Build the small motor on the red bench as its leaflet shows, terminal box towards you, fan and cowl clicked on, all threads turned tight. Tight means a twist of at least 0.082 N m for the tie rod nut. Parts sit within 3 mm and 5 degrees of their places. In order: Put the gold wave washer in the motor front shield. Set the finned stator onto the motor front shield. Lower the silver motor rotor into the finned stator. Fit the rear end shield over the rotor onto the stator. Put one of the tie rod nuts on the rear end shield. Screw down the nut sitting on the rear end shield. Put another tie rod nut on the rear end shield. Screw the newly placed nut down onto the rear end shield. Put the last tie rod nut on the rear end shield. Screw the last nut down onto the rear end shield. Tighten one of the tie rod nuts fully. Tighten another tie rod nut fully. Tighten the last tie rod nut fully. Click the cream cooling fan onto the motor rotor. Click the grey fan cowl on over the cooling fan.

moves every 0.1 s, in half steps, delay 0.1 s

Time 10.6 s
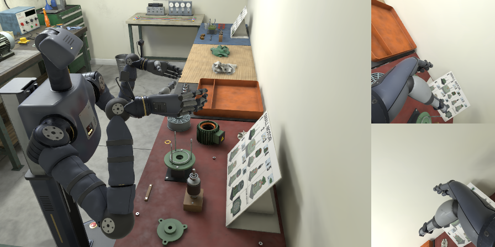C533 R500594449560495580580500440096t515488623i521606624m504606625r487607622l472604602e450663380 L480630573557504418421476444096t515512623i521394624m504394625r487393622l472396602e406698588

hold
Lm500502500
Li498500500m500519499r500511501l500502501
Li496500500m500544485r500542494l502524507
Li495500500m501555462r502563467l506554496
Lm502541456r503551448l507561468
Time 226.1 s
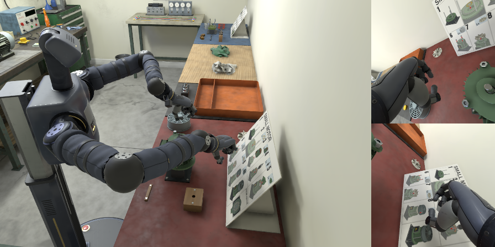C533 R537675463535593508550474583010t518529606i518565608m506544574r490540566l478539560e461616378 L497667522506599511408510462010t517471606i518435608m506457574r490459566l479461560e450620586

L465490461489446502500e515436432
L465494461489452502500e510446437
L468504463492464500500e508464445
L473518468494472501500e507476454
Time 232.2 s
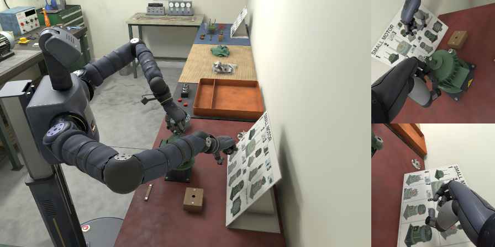C533 R537675463536593508550474583010t518529606i518565608m506544574r490540566l478539560e461616378 L487676509501600500423500564001t523464606i518441609m506455563r490457556l478459551e438609597

hold
Lt498473478i508531472
hold
L500500500500500500500
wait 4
Lt498483489i504521486
Lt500498499i500503499
Lt501501500i500499500
Lt501503500i499497500
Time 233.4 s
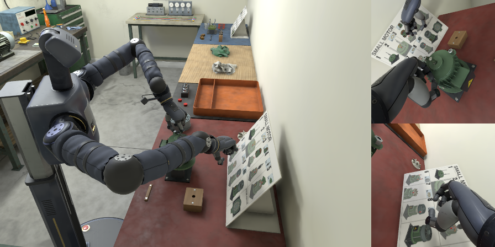C533 R537675463535593508550474583010t518529606i518565608m506544574r490540566l478539560e461616377 L487676509501600501424501564001t520464606i518441609m506455563r490457556l478459551e438609597

Lt501504500i500496500
Lt500507501i500494499m500501502r500501502l500501501
Lt498505500i500496499m500502506r500501504l500501503
Lt497502500i500498499m500502507l501502507
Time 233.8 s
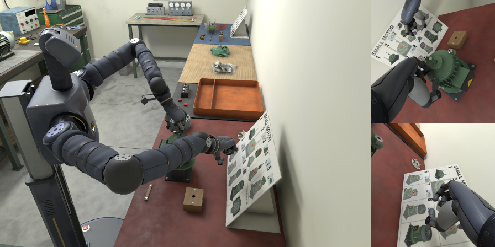C533 R537675463535593508550474583010t518529606i518565608m506544574r490540566l478539560e461616378 L487676509501600501424501564008t521469606i518437609m506455563r490458556l478459551e438609597

Lm500501507r500501506
Lm500500506l500500503
L500500498500492502500t499500500i500501500r500501505l500500502
L500502498500478502500r500500502l500500502
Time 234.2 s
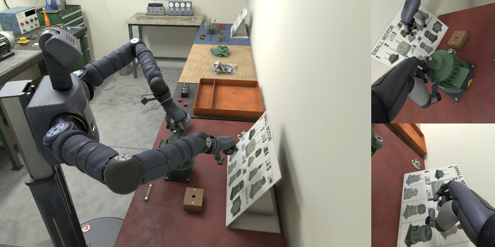C533 R537675463535593508550474583010t518529606i518565608m506544574r490540566l478539560e461616378 L487676509501600501423501564010t518471606i518435608m506457572r490459563l479461557e438609597

L498500498500464500500r500500502
L498500498500452500500
L498500500500444500500
L498500500500440500500e524484462
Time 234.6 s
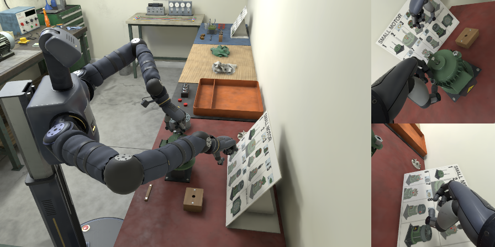C533 R537675463535593508550474583010t518529606i518565608m506544574r490540566l478539560e461616378 L486677508500600500410500544010t518471606i518435608m506457574r490460566l478461559e440608594

L498500500500440500500
L498498500500440498500
L498500500500438498500
L498500500500438500500e527486442
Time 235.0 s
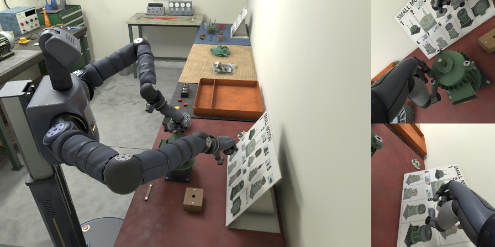C533 R537675463535593508550474583010t518529606i518565608m506544574r490540566l478539560e461616378 L486677508500600500400500501010t518471607i518435608m506457574r490460566l478461559e446605585

L498500500500440500500
L498500500500440500500
L498500498500440500500
L498500498500440500500e518498446
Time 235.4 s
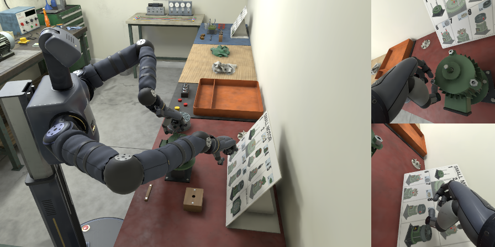C533 R537675463536593508550474583010t518529606i518565608m506544574r490540566l478539560e461616378 L486677508501600500410501457010t518471607i518435608m506457574r490460566l478461559e451604574

L498500500500440500500
L498500500500440500500
L498500500500444500500
L500500500500452500500e509502465
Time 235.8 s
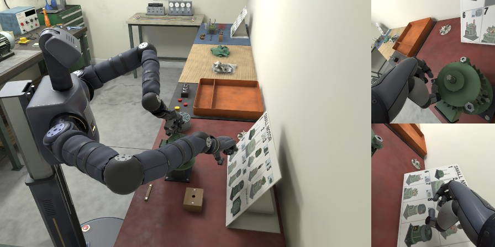C533 R537675463535593508550474583010t518529606i518565608m506544574r490540566l478539560e461616378 L485677508501600500438500422010t518471607i518435608m506457574r490460566l478461559e455605563

L500500498500462500500e502486468
L500500498500474500500e499482473
L498500500500484500500
L498500500500492500500
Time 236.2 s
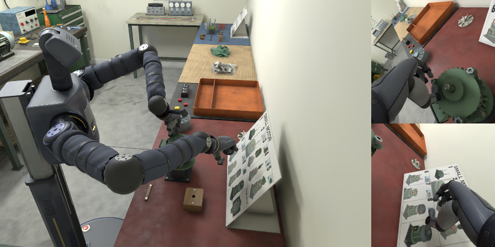C533 R537675463535593508550474583010t518529606i518565608m506544574r490540566l478539560e461616378 L485677508501600500464501407010t518471607i518435608m506457574r490460566l478461559e456603556

L500500502
hold
hold
Lt500495500i501506500
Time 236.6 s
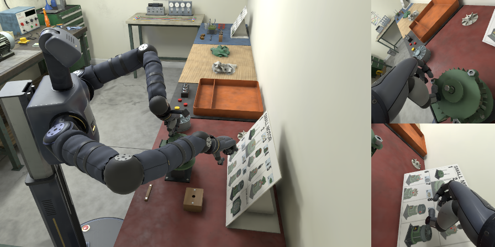C533 R537675463535593508550474583010t518529606i518565608m506544574r490540566l478539560e461616378 L485677508501600500466501406010t518471607i518435608m506457574r490460566l478461559e456603556

hold
Li500506500
Li500506500
Lt500499500i500500499
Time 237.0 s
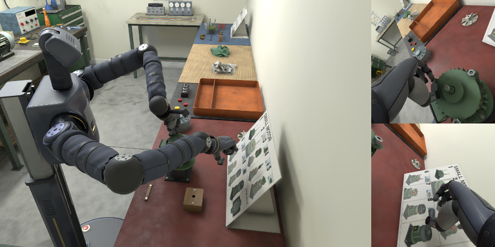C533 R537675463535593508550474583010t518529606i518565608m506544574r490540566l478539560e461616378 L485677508501600500466501406002t518466607i518441609m506457574r490460566l478461559e456603556

Lt500499498i501505497
Lt502486491i504516489m500500498r500500498l501500498
Lt504476483i506525481m500500497r500500497
L500498498500508502500t504473480i507527476m500500497l501500497
L500498498500524502500t504472480i507529476m500500497r500500497
L500500500498540502500t504471479i507529475m500500497r500500497l501500498
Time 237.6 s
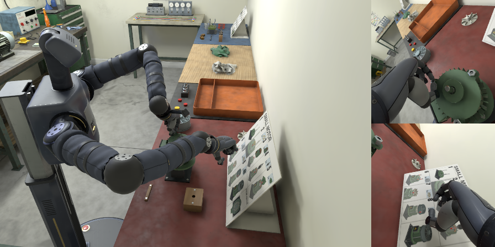C533 R537675463535593508550474583010t518529606i518565608m506544574r490540566l478539560e461616378 L485677508500600501462500407000t518465606i518442608m507457571r490460563l479461557e455603557

L502500500498550500500i508530474m500500497l500500498
L504500501500554500500t503473478m500500497r500500497l500500498e485486534
L504502501500552500500
L504502501500544500500i508531472m500500497r500499497l500499498
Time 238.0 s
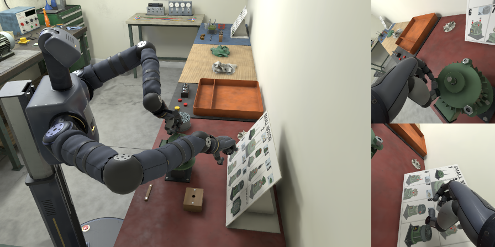C533 R537675463536593508550474583010t518529606i518565608m506544574r490540566l478539560e461616378 L485676508499600500435500424000t521464606i518441609m507457567r490460560l479461554e454601563

L504502499500536500500
L505502497500526500500
L505502497t498473477m500499498r499499498l500499499
hold
